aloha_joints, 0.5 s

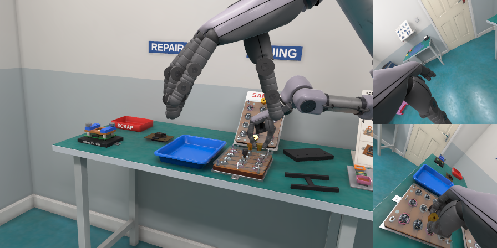R joints -13 20 108 -2 -64 39, 412 -411 94, 0 1 -100, 88 -48 -1, 18, tips 15 29 124, 22 61 126, 5 62 125, -12 42 56, -28 40 51. L joints 33 -2 107 -3 -103 -1, 580 259 348, 0 0 -100, -100 0 0, 96, tips 15 12 123, 26 -105 124, 5 -106 125, -16 -106 122, -40 -102 103. Torso joints 552. Base. Camera 604 624 421, 6 -97 -25, -100 -7 4
[0.584, -0.043, 1.865, -0.045, -1.802, -0.014, 1.00, 0.015, 0.012, 0.123, 0.026, -0.105, 0.124, 0.005, -0.106, 0.125, -0.016, -0.106, 0.122, -0.040, -0.102, 0.103, -0.219, 0.349, 1.880, -0.043, -1.122, 0.679, 0.18, 0.015, 0.029, 0.124, 0.022, 0.061, 0.126, 0.005, 0.062, 0.125, -0.012, 0.042, 0.056, -0.028, 0.040, 0.051, 0.552, 0.000, 0.000, 0.000]

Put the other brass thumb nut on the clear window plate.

[0.584, -0.042, 1.866, -0.042, -1.804, -0.012, 1.00, 0.015, 0.012, 0.123, 0.026, -0.105, 0.124, 0.005, -0.106, 0.125, -0.016, -0.106, 0.122, -0.040, -0.102, 0.103, -0.013, 0.195, 1.736, 0.060, -1.087, 0.229, 0.03, 0.017, 0.047, 0.119, 0.021, 0.050, 0.122, 0.005, 0.053, 0.122, -0.012, 0.042, 0.056, -0.027, 0.040, 0.052, 0.552, 0.000, 0.000, 0.000]
